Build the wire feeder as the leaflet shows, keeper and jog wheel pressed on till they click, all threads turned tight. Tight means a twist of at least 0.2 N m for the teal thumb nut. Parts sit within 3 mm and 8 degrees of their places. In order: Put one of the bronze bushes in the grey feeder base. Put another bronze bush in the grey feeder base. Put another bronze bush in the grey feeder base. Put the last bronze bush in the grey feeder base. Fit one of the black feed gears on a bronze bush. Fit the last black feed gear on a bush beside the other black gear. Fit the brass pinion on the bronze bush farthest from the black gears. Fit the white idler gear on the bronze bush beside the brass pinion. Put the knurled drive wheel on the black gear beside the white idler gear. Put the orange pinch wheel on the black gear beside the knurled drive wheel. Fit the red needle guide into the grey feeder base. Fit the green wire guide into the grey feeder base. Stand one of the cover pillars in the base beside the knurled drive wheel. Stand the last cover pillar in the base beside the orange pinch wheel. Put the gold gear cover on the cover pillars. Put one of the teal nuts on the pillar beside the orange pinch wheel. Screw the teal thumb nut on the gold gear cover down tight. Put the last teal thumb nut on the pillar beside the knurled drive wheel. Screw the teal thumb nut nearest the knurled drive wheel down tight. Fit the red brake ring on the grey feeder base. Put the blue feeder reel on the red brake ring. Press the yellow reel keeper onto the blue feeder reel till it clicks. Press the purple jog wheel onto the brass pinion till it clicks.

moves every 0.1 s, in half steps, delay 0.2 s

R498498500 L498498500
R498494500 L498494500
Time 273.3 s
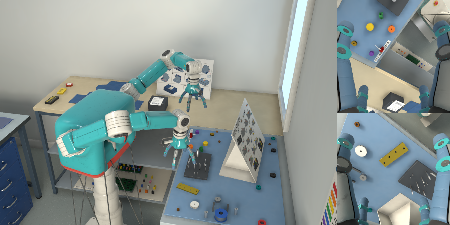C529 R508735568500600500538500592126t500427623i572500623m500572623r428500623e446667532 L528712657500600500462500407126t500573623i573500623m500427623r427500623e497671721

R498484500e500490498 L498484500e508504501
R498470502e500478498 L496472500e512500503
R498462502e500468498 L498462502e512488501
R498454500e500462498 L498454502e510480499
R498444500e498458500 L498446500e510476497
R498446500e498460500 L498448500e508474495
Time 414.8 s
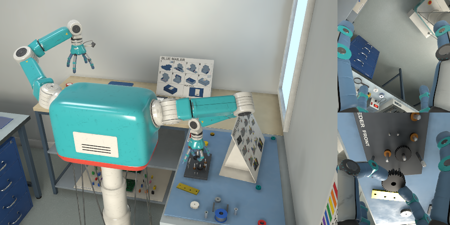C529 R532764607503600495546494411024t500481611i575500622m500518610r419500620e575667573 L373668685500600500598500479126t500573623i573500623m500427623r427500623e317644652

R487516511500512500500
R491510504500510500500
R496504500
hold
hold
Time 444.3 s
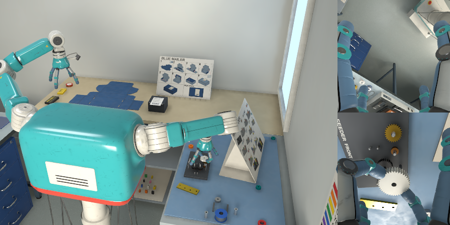C529 R543767610500600500551500414034t500477611i581500620m500524610r420500621e554676549 L364669637500600500597500478126t500573623i573500623m500427623r427500623e307644604

R500498500500498500500
hold
hold
Ri504500498r497500498
Ri506500496
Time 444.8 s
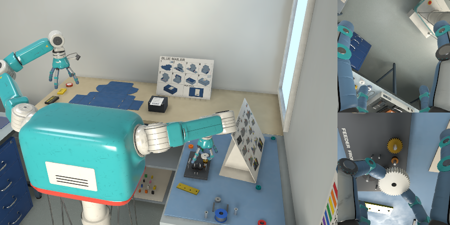C529 R543767613500600500555500416034t500477611i579500620m500524610r420500621e553677550 L364668637500600500597500478126t500573623i573500623m500427623r427500623e307644604

hold
Ri504500497
Ri506500496
Ri506500495
Ri506500496
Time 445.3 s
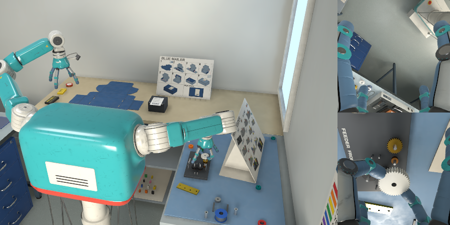C529 R543767613500600500555500416034t500477611i586500616m500524610r420500621e553677550 L364668637500600500597500478126t500573623i573500623m500427623r427500623e307644604

Ri506500496
hold
hold
R501506498
R501516498
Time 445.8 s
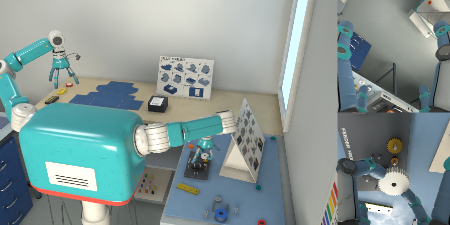C529 R543767613500600500555500416034t500477611i594500610m500524610r420500621e553677550 L364668637500600500597500478126t500573623i573500623m500427623r427500623e307644604

R499522497
R499526497
R501528498
R501526498
R501520498
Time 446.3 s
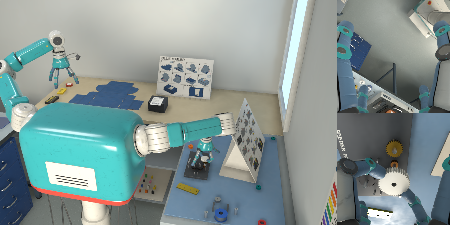C529 R543773613500600500555500416034t500477611i594500611m500524610r420500621e552681551 L364668637500600500597500478126t500573623i573500623m500427623r427500623e307644604

R498514499
R498510499
R499508497
R499508497
R499508497
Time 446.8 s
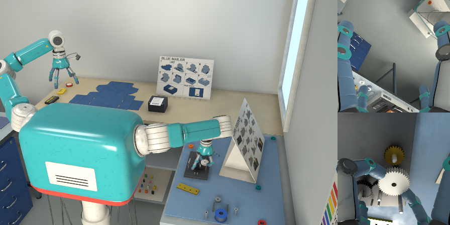C529 R544778613500600500555500416034t500477611i594500611m500524610r420500621e550684552 L364668637500600500597500478126t500573623i573500623m500427623r427500623e307644604

R501510498
R501508498
R499506497
hold
R501500498
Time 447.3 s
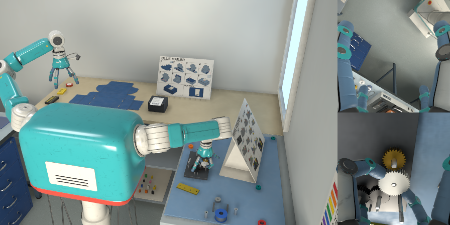C529 R543781613500600500555500416034t500477611i594500611m500524610r420500621e550686553 L364668637500600500597500478126t500573623i573500623m500427623r427500623e307644604

hold
hold
Rt500505497i502500498m500493497r498500499
Rt500502499i501500499m500497499r499500500
Rt500499500i499500500m500501500
